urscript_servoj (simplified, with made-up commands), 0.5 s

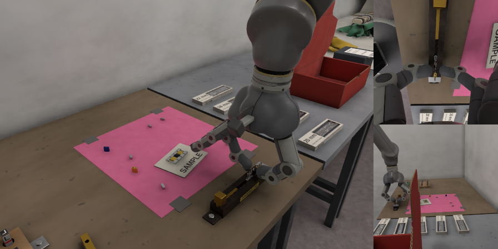R joints -25 21 -5 127 -8 35 19, 465 145 29, 4 -1 -100, 99 -16 4, 12, tips 0 -19 157, 30 121 160, 0 17 160, -30 124 157. Torso joints 687. Base. Camera 316 577 379, 50 -71 -49, -82 -58 0
servoj([-0.4343, 0.3741, -0.0863, 2.2100, -0.1320, 0.6046, 0.3367])
rq_move(235)
set_thumb([0.000, -0.019, 0.157])
set_index([0.030, 0.121, 0.160])
set_middle([0.000, 0.017, 0.160])
set_ring([-0.030, 0.124, 0.157])
set_torso([0.687])
set_base([0.000, 0.000, 0.0000])

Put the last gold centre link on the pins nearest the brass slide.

servoj([-0.4530, 0.3482, -0.1025, 2.1679, -0.1532, 0.6825, 0.3704])
rq_move(233)
set_thumb([0.000, -0.018, 0.157])
set_index([0.030, 0.124, 0.157])
set_base([0.000, 0.000, 0.0002])
